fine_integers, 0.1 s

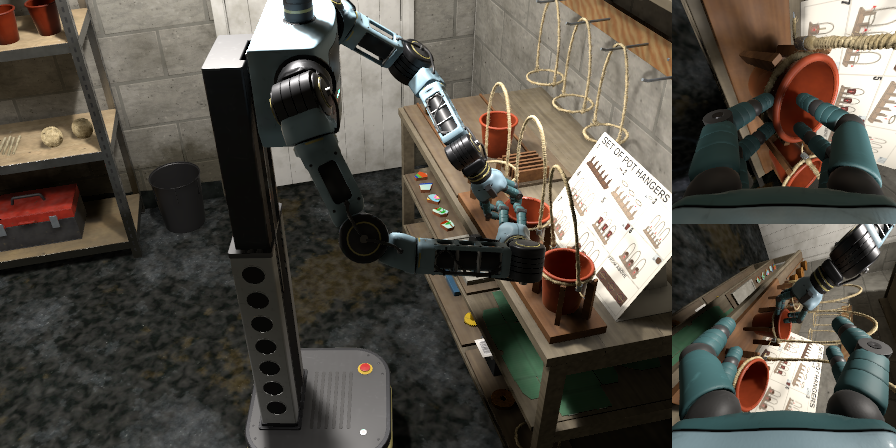R 475 -178 1012, -3 92 -38, 18 38 91, 100, tips 19 -58 131, 19 58 131, -19 58 131, -19 -58 131. L 527 59 903, 55 9 -83, 82 11 56, 22, tips 19 20 130, 19 -18 130, -19 -17 130, -19 19 131. Base. Camera 240 -1396 1931, -8 80 -59, 100 6 -7
47510,-17849,101189,-1987,-25067,-16714,9974,1871,-5824,13094,1857,5771,13107,-1857,5833,13102,-1857,-5835,13110,52691,5940,90319,17694,20323,6393,2166,1906,1996,13040,1857,-1789,13040,-1857,-1744,13023,-1857,1909,13080,0,0,0

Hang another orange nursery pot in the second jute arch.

47526,-17854,101180,-1990,-25078,-16699,10001,1868,-5839,13091,1857,5796,13102,-1857,5761,13087,-1857,-5764,13095,52503,5955,90454,17703,20326,6393,2454,1909,2099,13036,1857,-2069,13053,-1857,-2217,13124,-1857,2135,13071,0,-1,-2
